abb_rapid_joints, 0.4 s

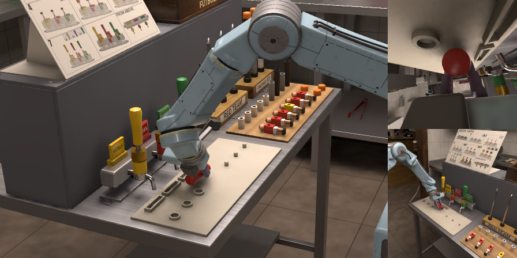R joints -21 61 -12 86 -48 58 -65, 627 21 38, -1 -60 -80, 100 -3 1, 23. Torso joints 576. Base. Camera 8 1260 741, 42 -82 -39, -89 -44 -4
MoveAbsJ [-21.0,60.7,-12.4,85.6,-48.2,58.1,-65.0], vmax, fine, tool0;
g_MoveTo 23.0;
Set_torso [576.0];
Set_base [0.0,0.0,0.0];

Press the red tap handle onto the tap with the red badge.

MoveAbsJ [-14.7,52.8,-8.7,86.1,-38.7,51.8,-56.2], vmax, fine, tool0;
g_MoveTo 14.4;
